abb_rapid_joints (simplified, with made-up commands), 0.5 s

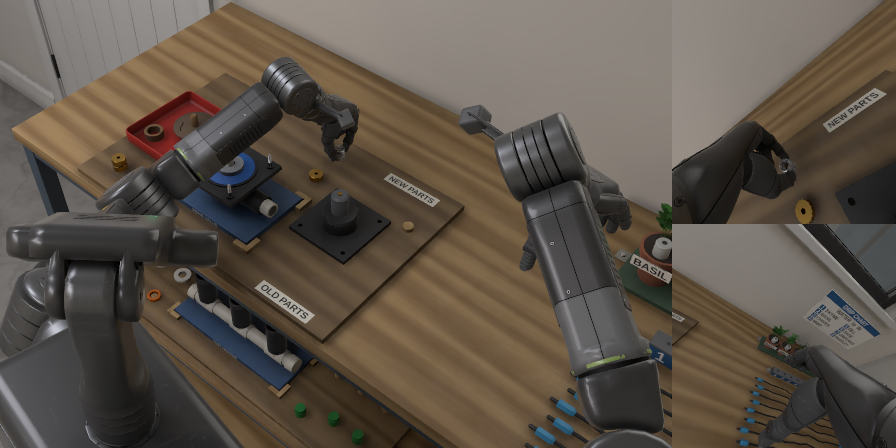R joints 117 27 -76 86 -103 96 -124, 544 -99 330, 0 0 -100, 100 0 0, 96, tips 15 -12 123, 21 106 124, 4 106 125, -13 107 122, -28 104 102. L joints 62 43 -30 68 43 -75 14, 644 432 50, -1 0 -100, -99 -17 1, 6, tips 15 -32 125, 15 -63 126, 6 -43 69, -10 -40 61, -21 -40 55. Torso joints 255. Base. Camera -89 -452 1061, 44 53 -72, 77 -64 0
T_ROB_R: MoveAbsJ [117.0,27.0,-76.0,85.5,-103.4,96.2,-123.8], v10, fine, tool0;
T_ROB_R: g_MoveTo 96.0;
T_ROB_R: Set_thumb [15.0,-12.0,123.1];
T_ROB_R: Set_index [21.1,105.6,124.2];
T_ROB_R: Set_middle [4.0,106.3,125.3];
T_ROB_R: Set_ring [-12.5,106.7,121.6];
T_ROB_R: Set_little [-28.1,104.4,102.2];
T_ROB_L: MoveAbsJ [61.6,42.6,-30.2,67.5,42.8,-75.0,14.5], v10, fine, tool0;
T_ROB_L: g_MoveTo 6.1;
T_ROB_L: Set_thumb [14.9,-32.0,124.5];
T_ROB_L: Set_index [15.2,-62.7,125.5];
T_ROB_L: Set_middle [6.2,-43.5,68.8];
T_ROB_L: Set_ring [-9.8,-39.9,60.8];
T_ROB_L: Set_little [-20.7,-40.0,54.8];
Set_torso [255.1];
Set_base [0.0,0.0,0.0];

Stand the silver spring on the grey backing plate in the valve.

T_ROB_L: MoveAbsJ [56.7,57.0,-23.7,88.5,52.6,-86.5,19.7], v300, fine, tool0;
T_ROB_L: g_MoveTo 0.0;
T_ROB_L: Set_thumb [15.4,-41.3,122.1];
T_ROB_L: Set_index [16.4,-53.9,123.1];
T_ROB_L: Set_middle [6.2,-43.6,63.4];
T_ROB_L: Set_ring [-9.8,-40.9,57.1];
T_ROB_L: Set_little [-21.2,-40.8,51.2];
Set_base [0.1,0.0,0.0];
